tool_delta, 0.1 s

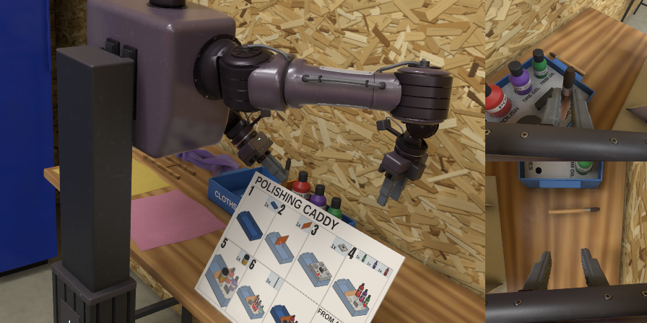R 388 624 1326, -14 98 15, 74 0 67, 40. L 155 659 1480, 75 60 -27, -31 -4 -95, 13. Base. Camera 846, 3 39 92, 100 -8 0

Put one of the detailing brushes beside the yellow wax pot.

R500500500 L501496512499506505488
